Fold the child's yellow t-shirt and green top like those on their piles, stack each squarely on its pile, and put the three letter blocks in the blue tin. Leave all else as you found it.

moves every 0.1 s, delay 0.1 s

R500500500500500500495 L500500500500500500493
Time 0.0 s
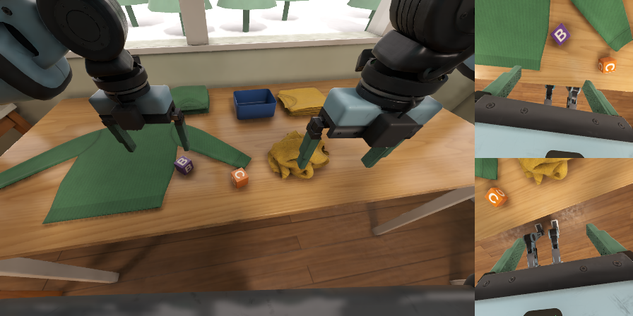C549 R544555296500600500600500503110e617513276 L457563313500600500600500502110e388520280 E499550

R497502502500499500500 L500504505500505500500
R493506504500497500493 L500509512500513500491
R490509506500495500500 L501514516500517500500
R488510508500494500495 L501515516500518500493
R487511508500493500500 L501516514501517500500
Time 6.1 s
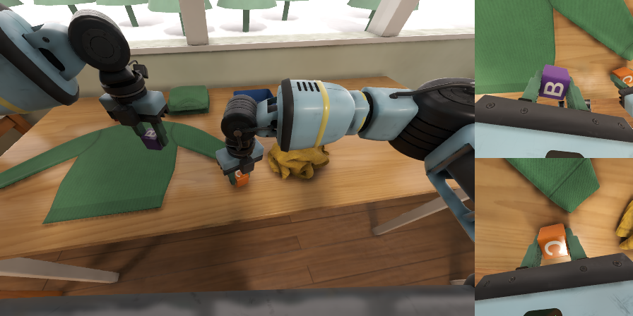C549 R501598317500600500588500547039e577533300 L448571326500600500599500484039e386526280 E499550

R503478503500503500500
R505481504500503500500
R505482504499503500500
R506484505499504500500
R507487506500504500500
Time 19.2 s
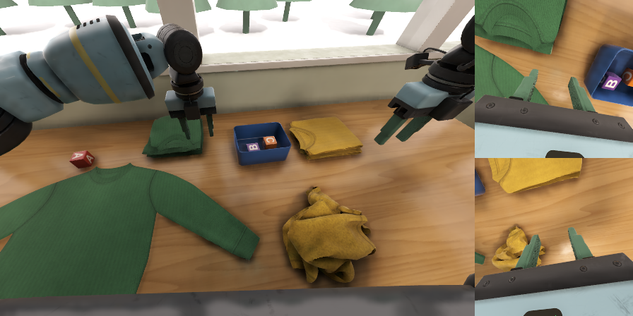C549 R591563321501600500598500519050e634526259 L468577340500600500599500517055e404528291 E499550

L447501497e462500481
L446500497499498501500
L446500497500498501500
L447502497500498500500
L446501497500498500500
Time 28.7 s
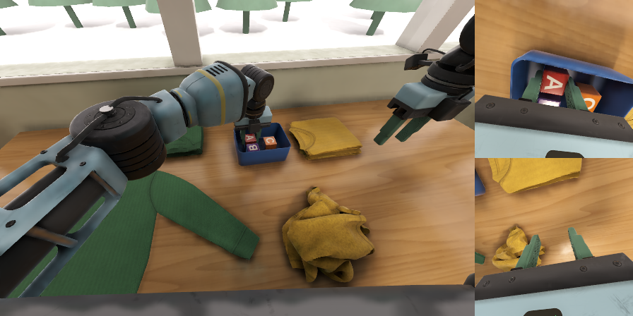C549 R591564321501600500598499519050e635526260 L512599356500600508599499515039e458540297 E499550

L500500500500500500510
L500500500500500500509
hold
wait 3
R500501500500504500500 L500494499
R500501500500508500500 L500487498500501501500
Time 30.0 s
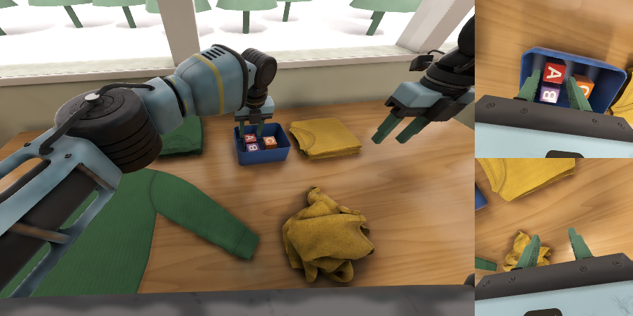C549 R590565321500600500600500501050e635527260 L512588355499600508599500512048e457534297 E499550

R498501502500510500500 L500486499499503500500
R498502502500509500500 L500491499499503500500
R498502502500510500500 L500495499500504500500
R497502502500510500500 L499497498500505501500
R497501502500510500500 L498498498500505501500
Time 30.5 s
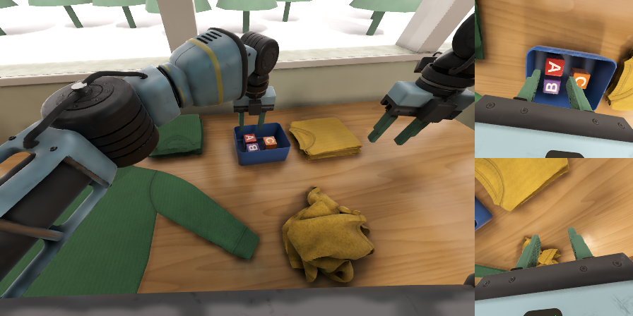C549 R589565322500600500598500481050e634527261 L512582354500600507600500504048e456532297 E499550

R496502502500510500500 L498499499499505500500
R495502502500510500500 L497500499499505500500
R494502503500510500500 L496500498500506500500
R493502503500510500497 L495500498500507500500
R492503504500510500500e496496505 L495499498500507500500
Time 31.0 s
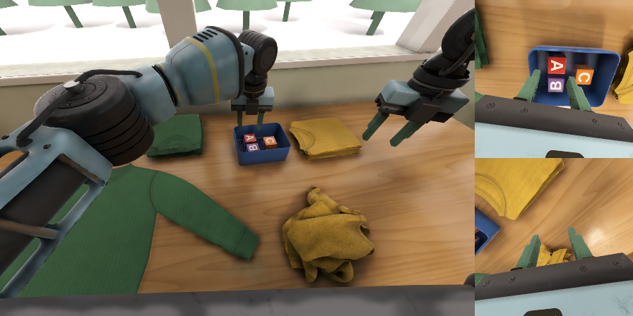C549 R587566324500600500594500465050e633527262 L510582353500600507600500495048e454532297 E499550

R492503504500510500500 L495500498499507501500
R491502504500510500500 L493500498499508501500
R490503504500510500500 L492500498500509500497
R489503505500510500500 L492499498500509500500e487496501
R488503505500510500500 L491499498499509500500
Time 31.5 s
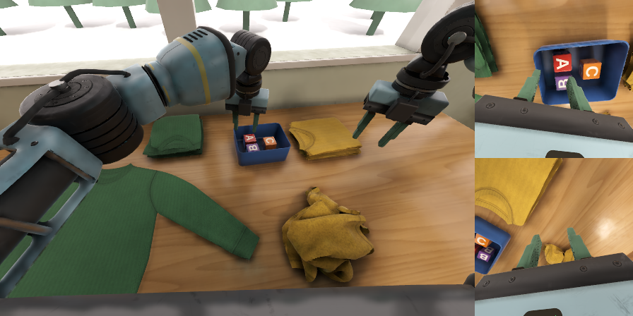C549 R581568326500600500584500446047e630526267 L506582352500600506598501478045e448532298 E499550

R487503505500510500500 L491499498499510500500
R487503505500510500500 L490500497499511500500
R486503506500510500500 L490500497500511501500
R485503506500511500500 L489500498500511501500
R484503506500511500500e491496509 L489500498499512500500
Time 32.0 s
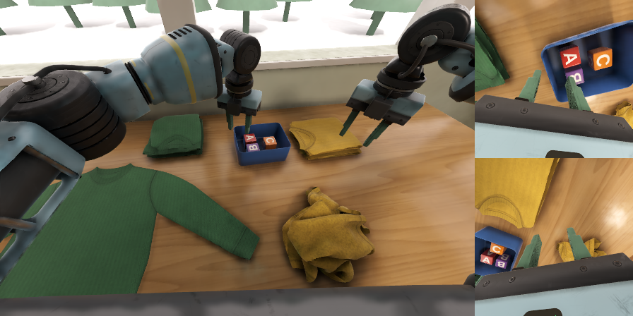C549 R574570329500600500572500430047e625525272 L501581351500600505591502459045e441531299 E499550

R484504506500510500500e491497509 L487500497499512500500
R483503507500510501500e489498511 L487499497500513501500
R482504507500510500497e488497511 L487499497500513501500
R482504507500511500500 L486500497499513500500
R481504507500511500500 L485500497499514500500
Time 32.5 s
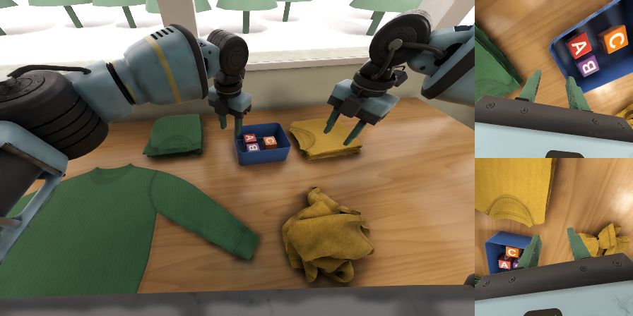C549 R565572332500600500556500417044e619523278 L494581349501600504579502439045e433532299 E499550

R480504507500510500500 L484500497499515501500
R480504508501510500500 L484500497499515501500
R479504509501511500500 L484500497500515500500
R478504509500511500500 L484500497500515500497e483496497
R478505508500511500500 L483500497499516501500e484497496
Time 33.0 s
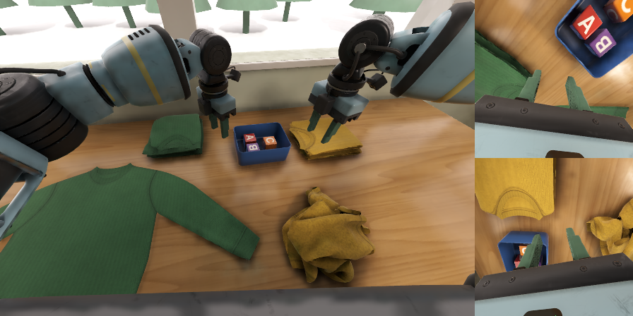C549 R553574337500600500538500407044e610523285 L485581348501600503558502419044e424532298 E499550

R478505508500511500500 L482499497499517501500
R477506509500511500500 L482501497499517501500
R475505509500511500500 L481500497500517500500
R475505509500511500500 L481500497499518500500
R475505510500511500497 L481500496499518501500
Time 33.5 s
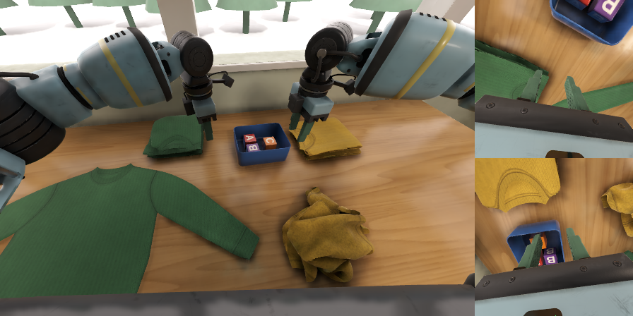C549 R540577342500600500517500402044e598524292 L475581346501600502529501404042e415533296 E499550

R475505510501511500500 L481500496499518501500
R476505509501510500500 L481500497500518501500
R485503506500506500500 L488500498500511500500
R495501502 L496500499
hold
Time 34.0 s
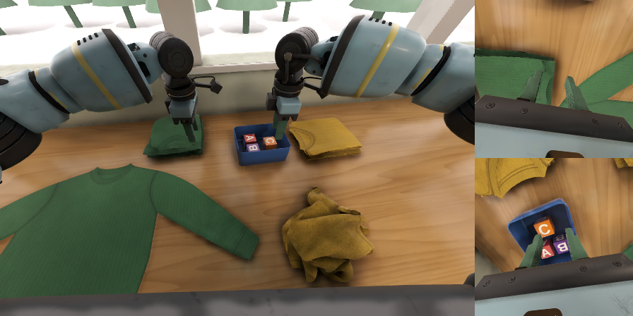C549 R530579346501600500502500400041e589525296 L467581345500600501502501400042e409534294 E499550

hold
hold
hold
B500501500
B498504501
B496507502
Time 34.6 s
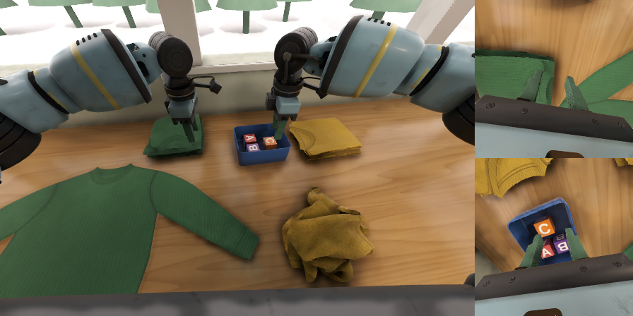C549 R529579346500600500502500400041e589525296 L467581345500600500502500400042e408534293 E499550

B495511503
B493515504
B491519504
B489523505
B488526506
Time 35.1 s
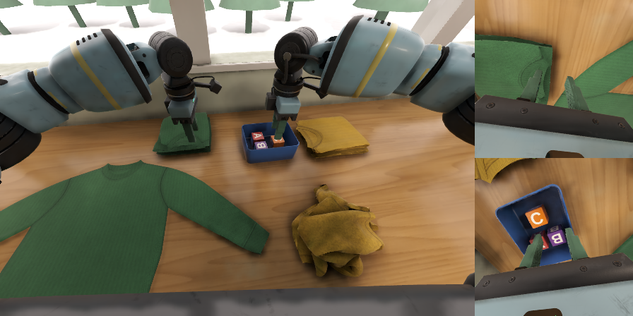C549 R529579346500600500502500400041e589525296 L467581345500600500502500400042e408533294 E499550

B487528507
B486530507
B484532508
B483534508
B483536509
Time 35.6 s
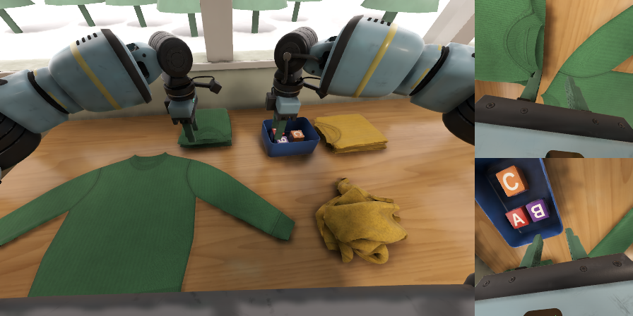C549 R529579346500600500502500400041e587525295 L467581345500600500502500400042e406534292 E499550

B482537509
B482537509
B482538509
B482538509
B482537509
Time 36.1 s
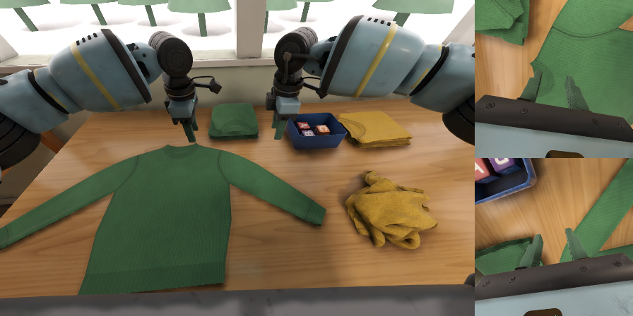C549 R529579346500600500502500400041e587525295 L467581345500600500502500400042e406534292 E499550

B483536509
B483534509
B484532508
B486531507
B487529506
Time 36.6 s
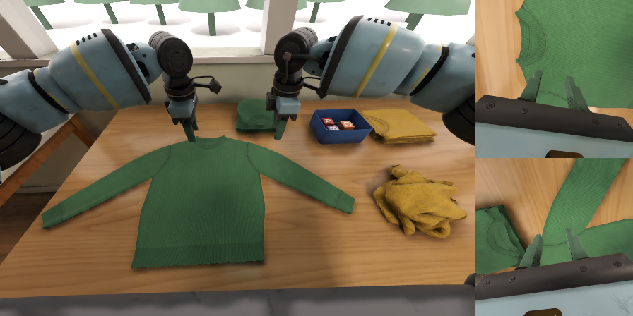C549 R530579346500600500502500400041e589525296 L467581345500600500502500400042e409534294 E499550

B488525506
B489522506
B491519505
B493515504
B494512503
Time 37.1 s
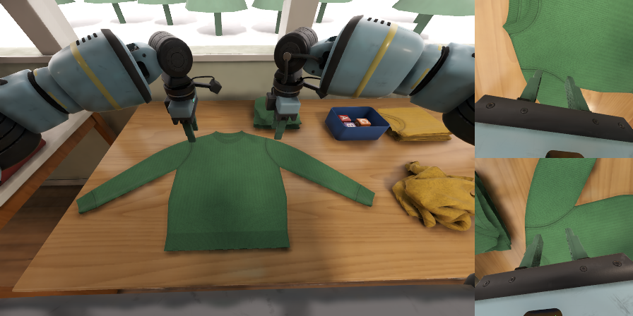C549 R530579346500600500502500400041e589525296 L467581345501600501502501400042e408534294 E499550

B496508502
hold
hold
hold
hold
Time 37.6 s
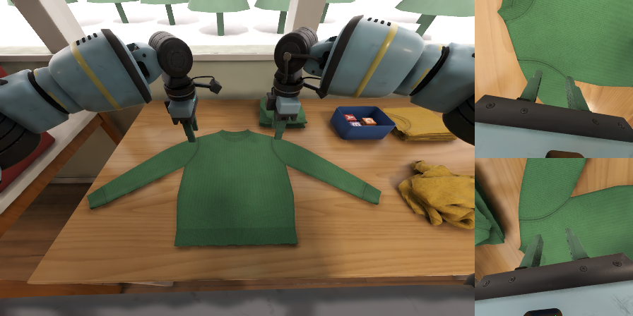C549 R529579346500600500502500400041e589525296 L467581345500600500502500400042e409534294 E499550

hold
R498508516 L499507515
R497516532 L499515531
R497520535 L499519534
R497519530 L498518530500501500500
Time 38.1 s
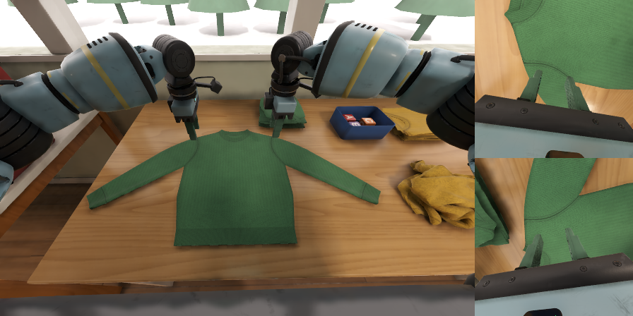C549 R529584354500600499502499400041e581529299 L467585353500600500502500400042e416536296 E499550

R498519523 L499518523
R499520518 L499519518
R499521514 L499520513
R499522510 L500520509
R500522507 L500520506
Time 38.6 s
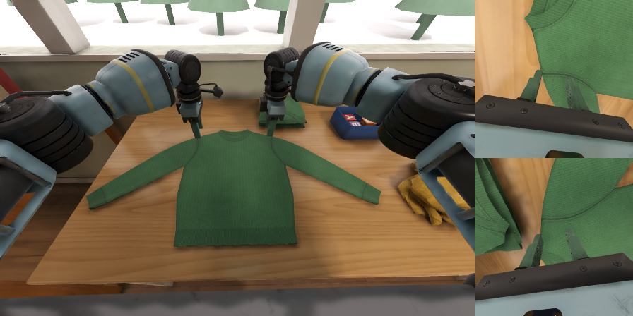C549 R528595365500600499502499400041e571536301 L466596363501600500501500400042e425542298 E499550

R500521504 L500519504
R500513502 L500511503
L500504501
hold
R500500500
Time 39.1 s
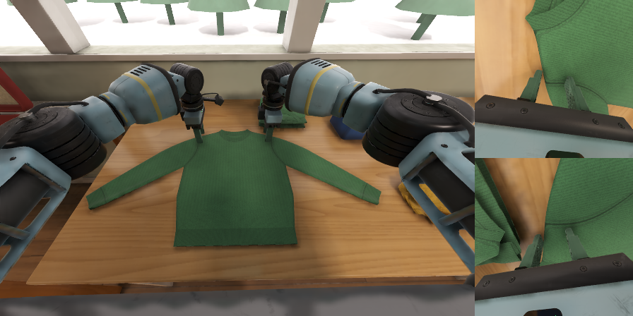C549 R528602367500600500502500400041e569540301 L466602365501600500501500400042e427544298 E499550

hold
R500502500 L500501500
R500503500 L500503500
R500503500 L500504500
R500503500 L500503500
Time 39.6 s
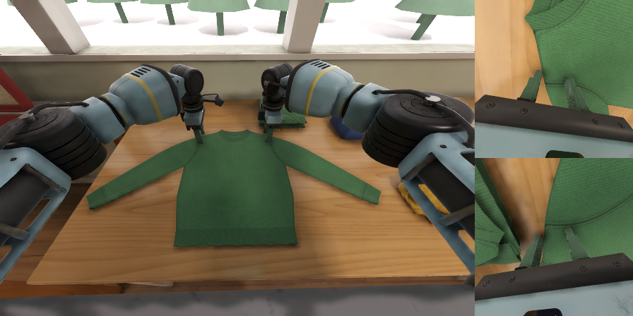C549 R528603367500600500502500400041e569540301 L466603365501600500501500400042e427545298 E499550

R500504500 L500503500
R500504500 L500503500
R500503500 L500504500
R500504500 L500504500
L500504500
